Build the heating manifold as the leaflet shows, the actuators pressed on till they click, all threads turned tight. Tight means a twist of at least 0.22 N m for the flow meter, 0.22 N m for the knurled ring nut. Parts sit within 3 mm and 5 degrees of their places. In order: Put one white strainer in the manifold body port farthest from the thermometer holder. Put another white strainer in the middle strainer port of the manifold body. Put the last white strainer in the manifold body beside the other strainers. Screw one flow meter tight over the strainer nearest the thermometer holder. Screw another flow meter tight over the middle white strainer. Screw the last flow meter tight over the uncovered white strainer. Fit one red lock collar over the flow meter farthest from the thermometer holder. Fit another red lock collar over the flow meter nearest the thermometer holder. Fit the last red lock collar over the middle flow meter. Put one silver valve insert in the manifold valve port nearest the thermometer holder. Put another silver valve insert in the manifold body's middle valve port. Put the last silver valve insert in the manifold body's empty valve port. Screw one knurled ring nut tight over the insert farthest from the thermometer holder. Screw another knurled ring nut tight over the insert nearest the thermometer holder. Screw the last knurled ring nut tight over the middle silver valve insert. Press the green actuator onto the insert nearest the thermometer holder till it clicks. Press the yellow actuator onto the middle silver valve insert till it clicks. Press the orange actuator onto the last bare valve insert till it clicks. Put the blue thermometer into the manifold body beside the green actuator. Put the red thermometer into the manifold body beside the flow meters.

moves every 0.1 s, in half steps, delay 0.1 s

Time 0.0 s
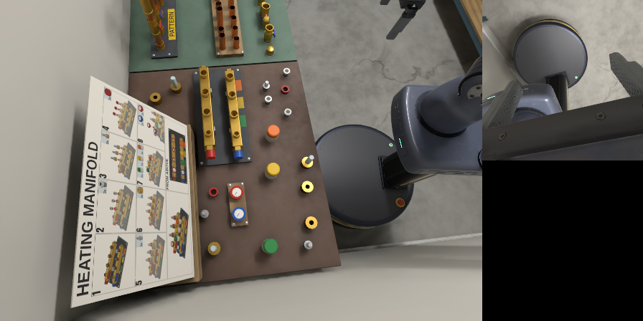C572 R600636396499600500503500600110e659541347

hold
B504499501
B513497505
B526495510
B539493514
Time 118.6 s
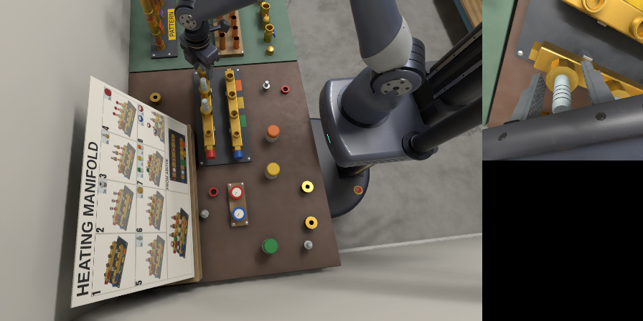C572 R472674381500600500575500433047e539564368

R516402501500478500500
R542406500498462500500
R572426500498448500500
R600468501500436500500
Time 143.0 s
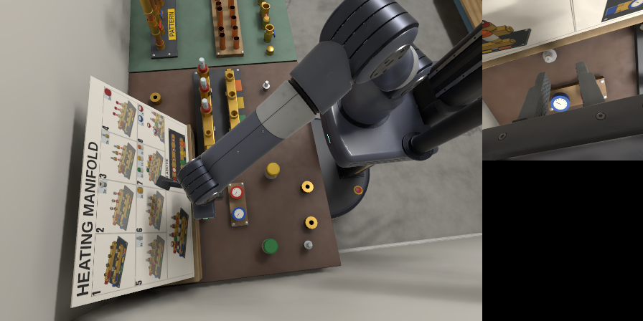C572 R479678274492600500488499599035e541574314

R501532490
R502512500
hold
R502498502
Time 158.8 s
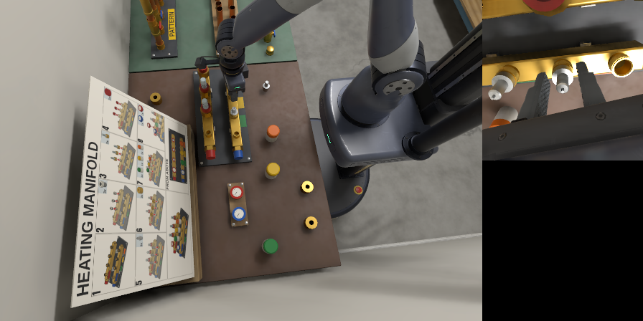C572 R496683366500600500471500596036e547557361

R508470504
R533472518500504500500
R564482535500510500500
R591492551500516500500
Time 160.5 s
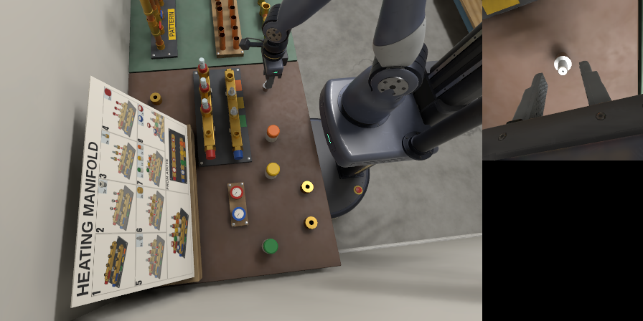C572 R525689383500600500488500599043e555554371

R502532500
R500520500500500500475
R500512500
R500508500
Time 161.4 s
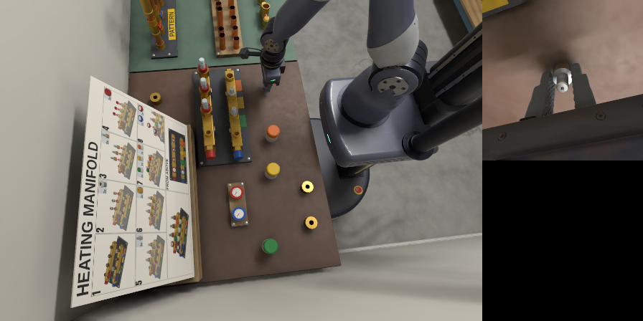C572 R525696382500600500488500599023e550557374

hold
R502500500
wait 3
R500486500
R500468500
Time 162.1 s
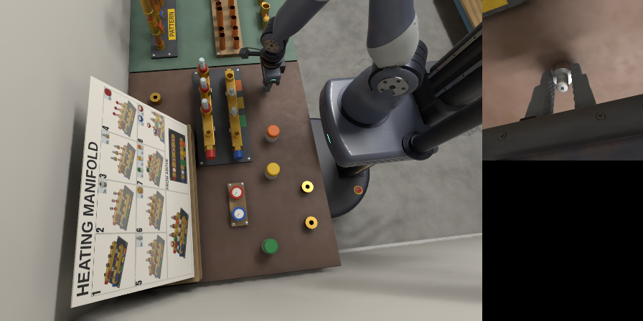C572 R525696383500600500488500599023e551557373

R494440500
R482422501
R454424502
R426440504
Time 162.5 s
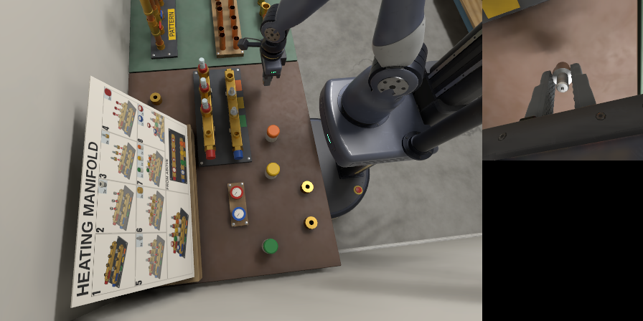C572 R522682383500600500488500599023e561550368

R406454503
R402466503
R410478503
R424488504
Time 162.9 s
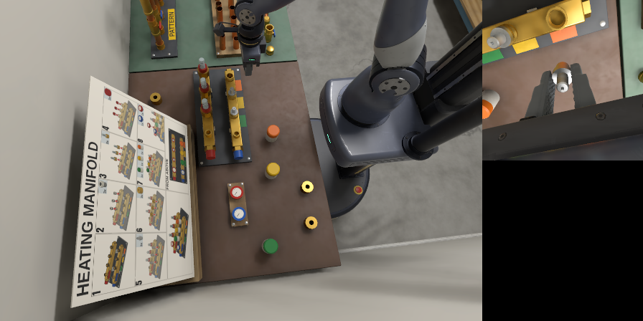C572 R502673383500600500488500599023e555553368

R454502502
R478510501
R492508500
hold
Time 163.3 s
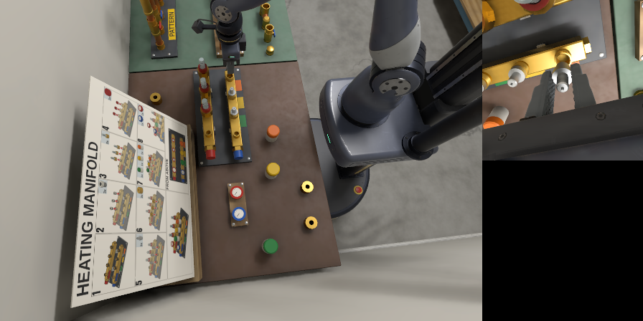C572 R493674383500600500488500599023e551556368

hold
hold
hold
R502514500500502500500
R502528500
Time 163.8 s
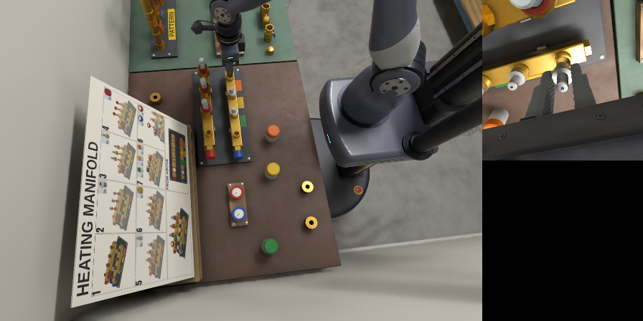C572 R493674383500600500488500599023e550556368

R502530500
R502526500
R502522500
R500524500
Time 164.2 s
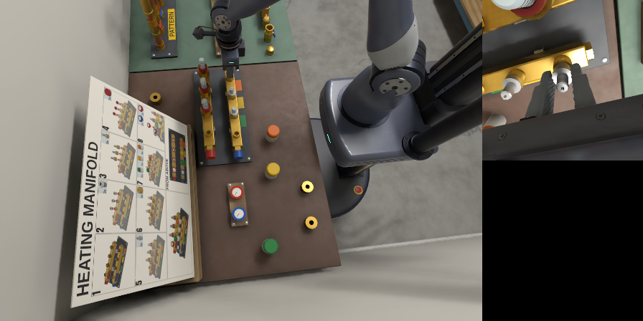C572 R493681383500600500489500599023e546559369

R500514500
hold
hold
R500504500500500500513
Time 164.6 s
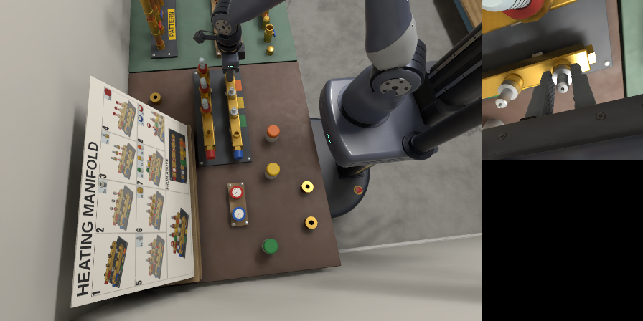C572 R493682383500600500489500599023e546559370

hold
hold
hold
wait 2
R502482500
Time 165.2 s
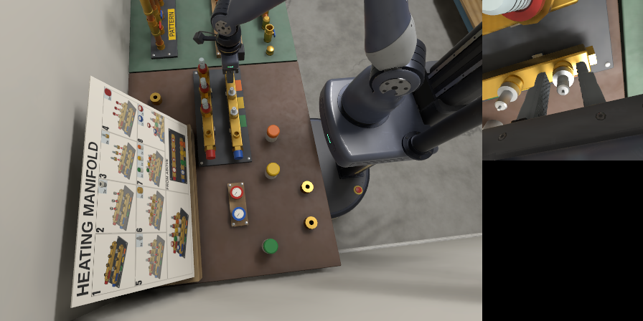C572 R493683383500600500489500599036e545560370

R502460500
R498430500
R492406498
R480396495
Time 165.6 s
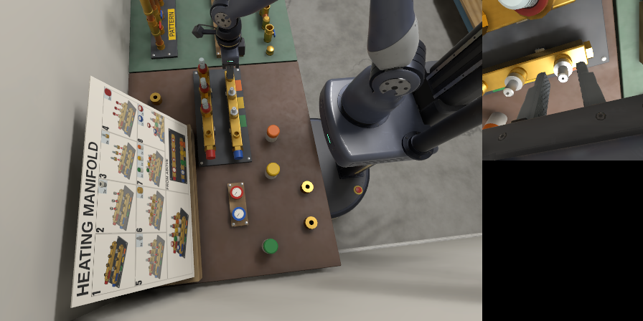C572 R493672383500600500489500599036e553554367

R466400492
R439436485
R417478480500500500519
R399514477
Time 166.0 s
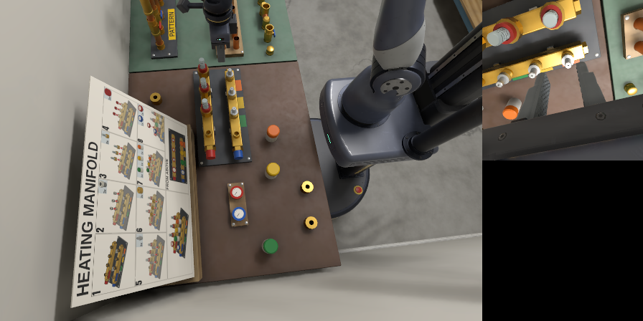C572 R483655381500600500489500599036e552554365

R391532475
R391544474
R391548473
R393552475
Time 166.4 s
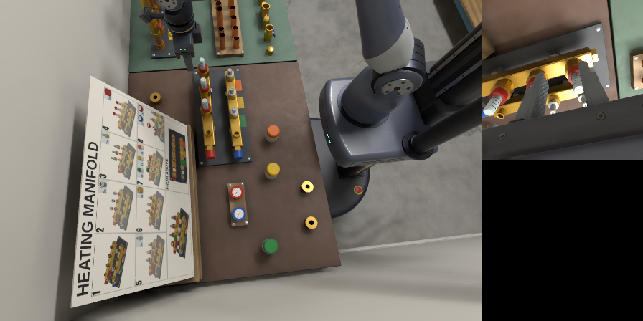C572 R459662375501600500489500599049e532570364

R393558475
R403568477
R417576480
R443580487
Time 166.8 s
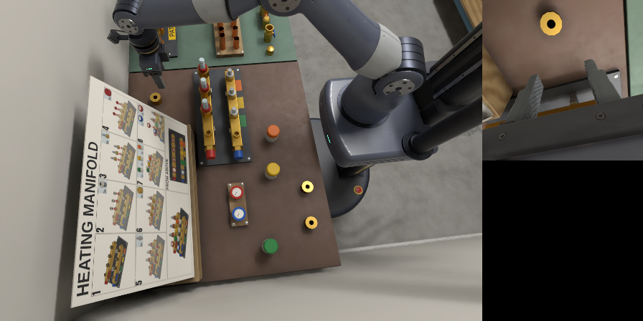C572 R437675370501600500489500599055e516594363

R468576494
R486558499
R496536500
R500516500
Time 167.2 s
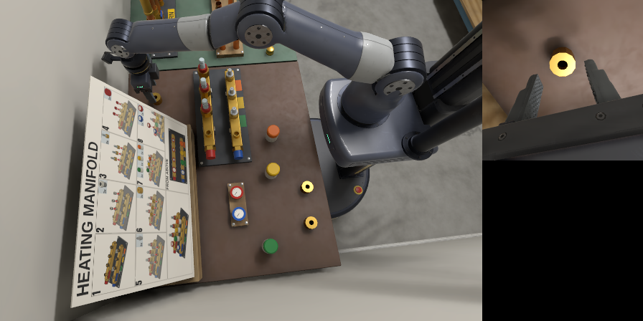C572 R431690368500600500489500599055e511606363

hold
hold
hold
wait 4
R504514500500488500500
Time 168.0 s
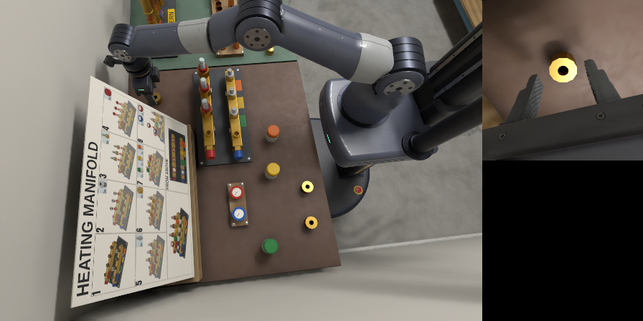C572 R431691368500600500489500599055e511607363

R506530500500476500500
R504532500500470500500
R502520502500472500472
R502512502500482500500
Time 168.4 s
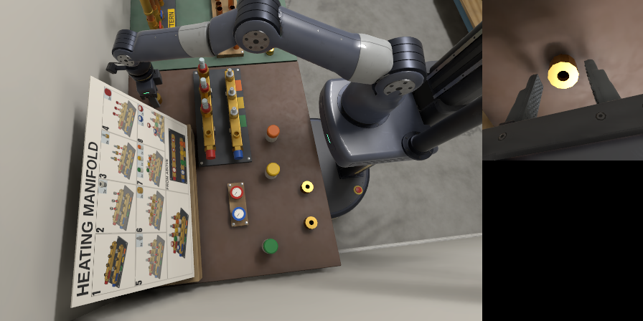C572 R431697368500600500472500596055e510609363

R502508500
hold
R502500500
hold
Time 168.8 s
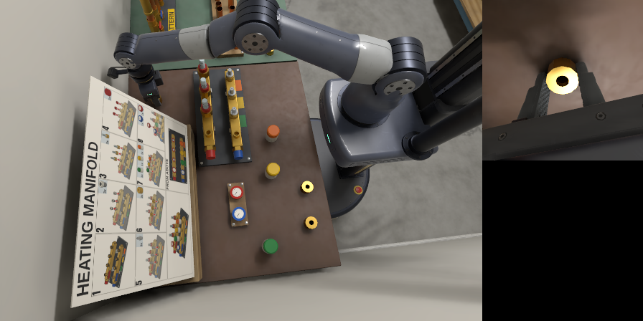C572 R431698368500600500467500594034e510610363

R502500500500500500491
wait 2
R502482500
R502460500500498500500
R504426502500486500500
R508402502500470500500
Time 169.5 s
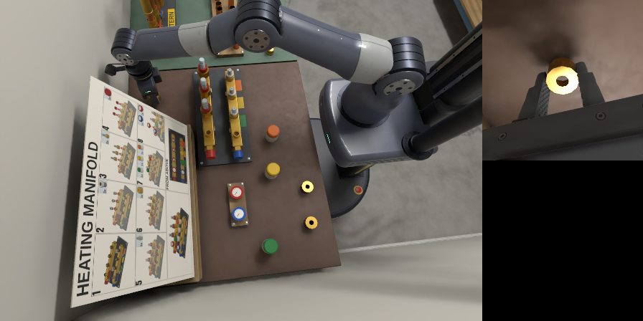C572 R431690368500600500463500593034e511605362

R516384505500450500500
R528382507500432500500
R551396513498420500500
R575416518498414498500
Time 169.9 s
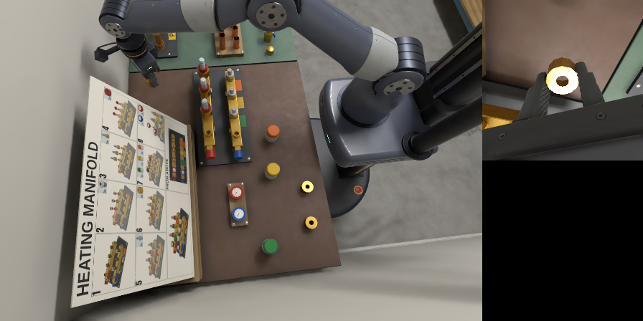C572 R437666370500600500424500566034e519587363

R593444521500412498500
R605462523500408500500
R611474526500408500500
R611480526500410498500
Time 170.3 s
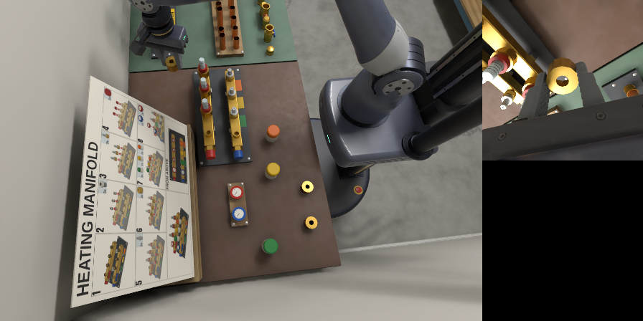C572 R459657375499600500400499504034e536566364

R613484526500410498500
R617488526500412498500
R615502526500420500500
R603522523500434498500
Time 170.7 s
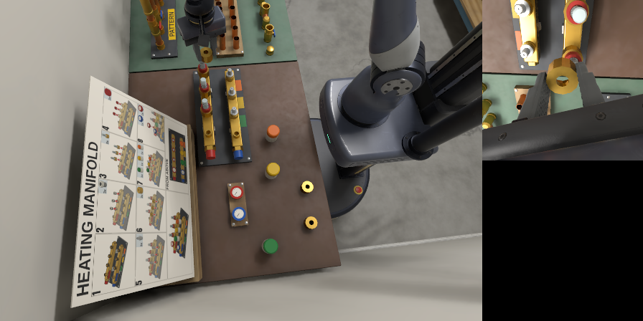C572 R483656381499600500417500444034e554553365

R571546516500452498500
R541564510500466498500
R516556505500482500500
R506536502
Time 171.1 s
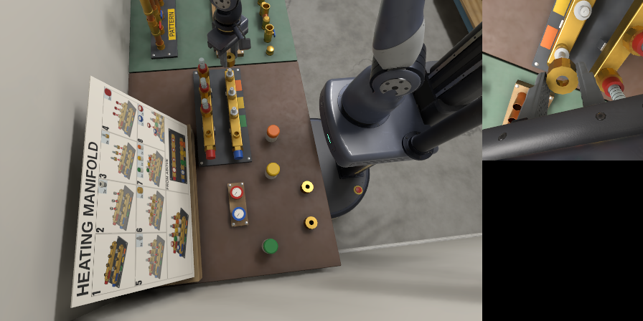C572 R493667383500600500435500424034e555553367

R502516500500500500500
hold
hold
hold
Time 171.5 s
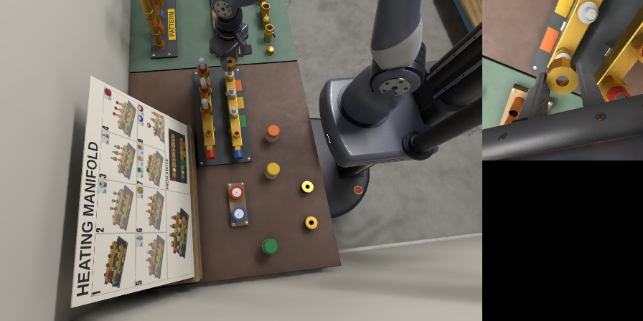C572 R493670383500600500435500424034e553554367

R502516500
R502532500
R502532500
R502524500
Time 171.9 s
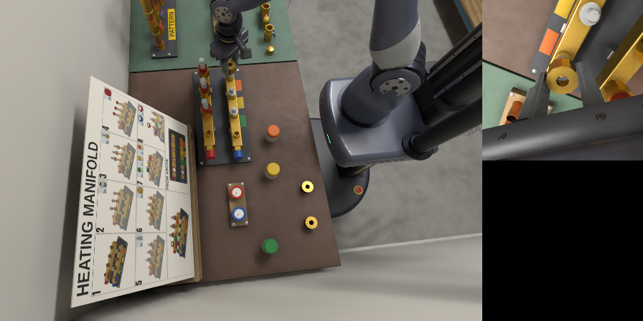C572 R494675383500600500435500424034e550556368

R502526500
R500530500
R502528500
R502520500
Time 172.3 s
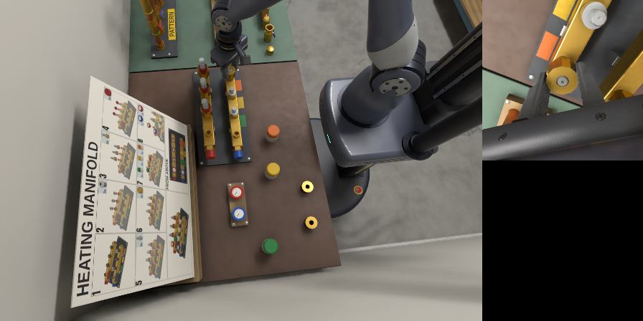C572 R493681383500600500435500424034e547558369

hold
hold
R500504500500550502500
R500504500500598502500
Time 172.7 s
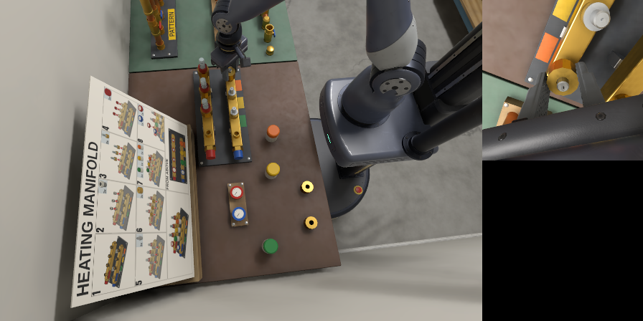C572 R494682383500600500425500434034e546559369

R502504500502616500500
R502504502502620500500
R502504502502618500500
R502504502502622500500
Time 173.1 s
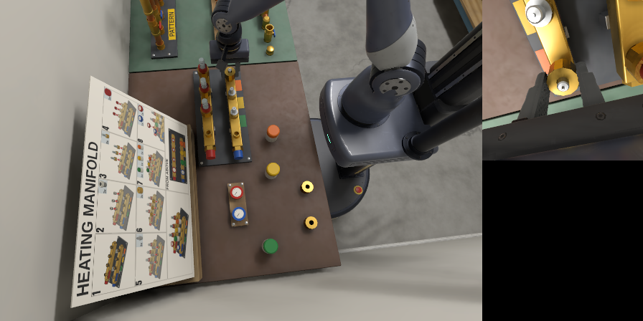C572 R493682383500600499401500514034e546559370

R502504502502622500500
R502504502502620498500
R504504502502620498500
R504504500502620498500
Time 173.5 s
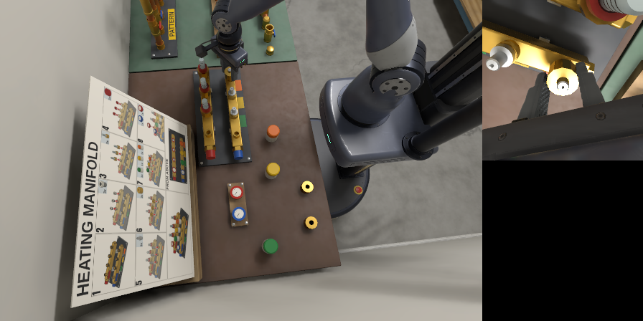C572 R493682383500600499449500586034e546559370

R504504500502618498500
R504504500502620498500
R504504500502620498500
R504504500502620498500
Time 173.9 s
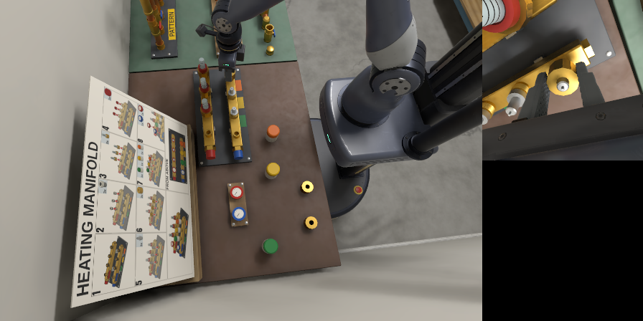C572 R493682384499600499533501594034e546559370

R504504500502620498500
R504504500502620498500
R504504498502620498500
R504504498500618498500
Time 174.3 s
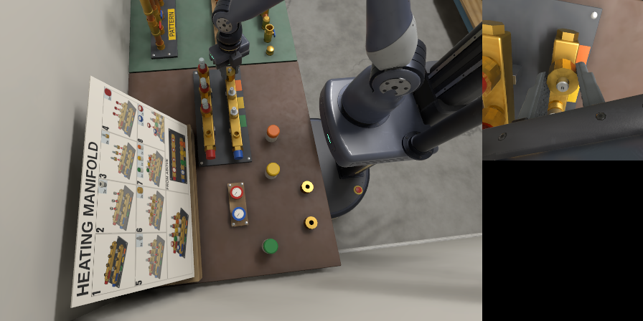C572 R493682384499600500594501534034e546559370

R504504498500618498500
R504504498500622498500
R502502498500622498500
R502502498500622498500
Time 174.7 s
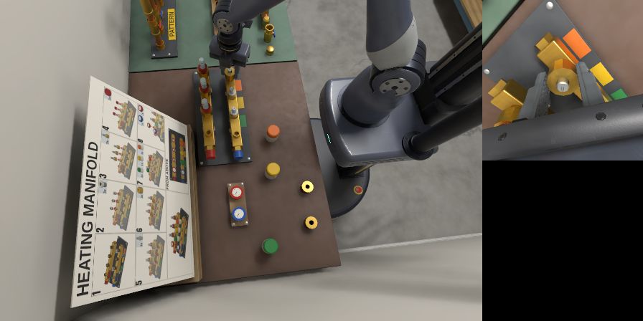C572 R493682384499600500586501449034e547559370

R502502498500620498500
R502502498500616498500
R502502498500600498500
R502502498500580498500
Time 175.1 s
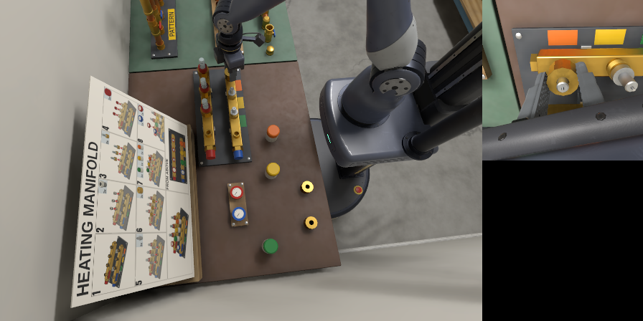C572 R494682384499600500522500402034e546559369

R500502498500546498500
R500502498500518498500
hold
hold
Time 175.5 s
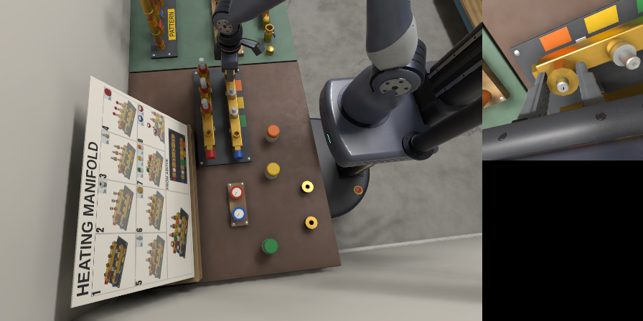C572 R494682384500600500501500400034e546559369

R500502500498500500510
hold
R502502500
hold
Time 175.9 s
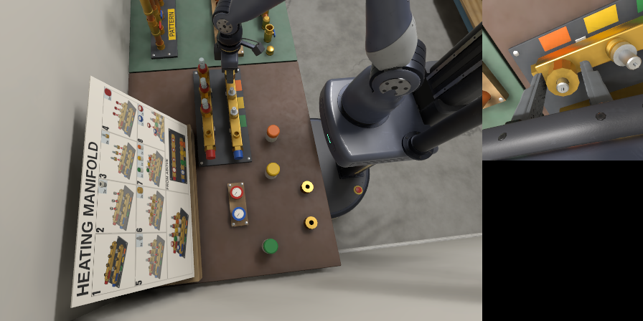C572 R493682383499600500501500400044e546559370

R502498500500494498500
R500498500500456500500
R500498500500414500500
R502498500500394500500
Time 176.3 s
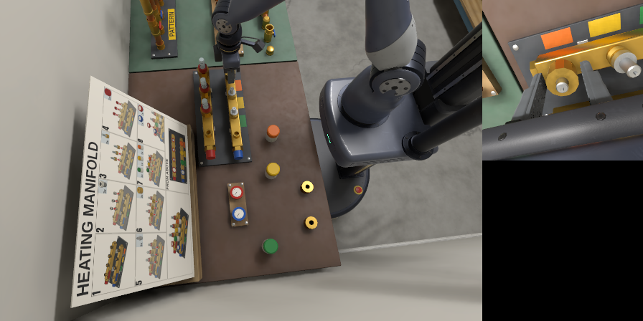C572 R493682383500600500533500406044e546559370

R502498500500392500500
R502500500498392500500
R500500500498392500500
R500498502498390500500
